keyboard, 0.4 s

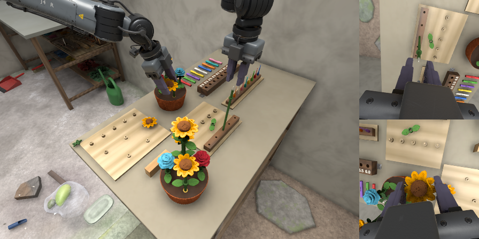R -43 405 574, 35 94 4, -38 18 -91, 55. L 163 340 509, -2 100 -2, -75 0 66, 24. Base. Camera 601, -1 71 70, 100 2 0

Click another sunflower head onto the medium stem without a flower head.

R> d6 r26 w48 k5 q11 l8 x8
